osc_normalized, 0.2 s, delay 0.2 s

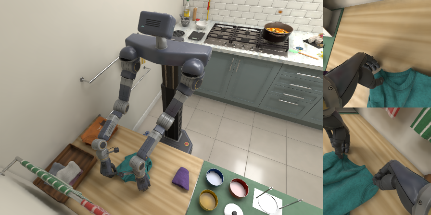R 623 -86 832, -21 17 -96, 91 41 -12, 0, tips 14 43 124, 21 49 125, 2 51 127, -13 47 121, -28 49 109. L 601 83 805, -26 -33 -91, -64 -64 42, 31, tips 15 -24 125, 21 -70 125, 4 -70 125, -13 -70 122, -28 -72 109. Base. Camera 813 411 1899, -58 -33 -75, -44 90 -6

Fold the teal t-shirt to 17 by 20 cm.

[0.000, 0.000, 0.000, 0.000, 0.000, 0.000, 1.00, 0.000, 0.000, 0.000, 0.000, 0.000, 0.000, 0.000, 0.000, 0.000, 0.000, 0.000, 0.000, 0.000, 0.000, 0.000, -0.018, -0.003, -0.005, 0.000, 0.000, 0.000, 0.34, 0.000, 0.000, 0.000, 0.000, 0.000, 0.000, 0.000, 0.000, 0.000, 0.000, 0.000, 0.000, 0.000, 0.000, 0.000, 0.000, 0.000, 0.000]
